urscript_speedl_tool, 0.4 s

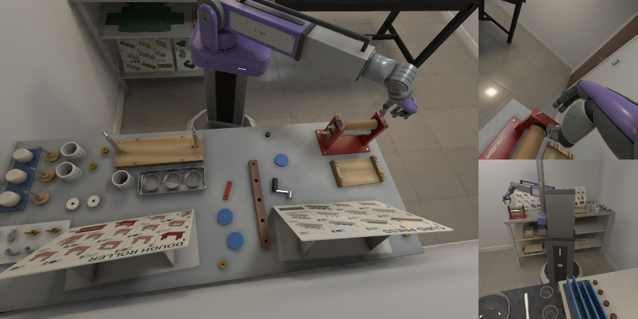R 613 649 524, 2 100 1, 99 -2 11, 32, tips 15 24 122, 23 71 123, 6 71 123, -9 31 78, -18 32 70. Base. Camera 1705, 6 90 43, 100 -7 0

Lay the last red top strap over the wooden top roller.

speedl(in_tool([-0.056, -0.076, -0.048, 0.18, 0.20, 0.43]), a=5)
rq_move(162)
set_thumb([0.000, -0.003, 0.000])
set_index([0.000, 0.002, 0.000])
set_middle([0.000, 0.002, 0.000])
set_ring([0.000, 0.000, 0.000])
set_little([0.000, 0.000, 0.000])
set_base([0.000, 0.000, 0.000])
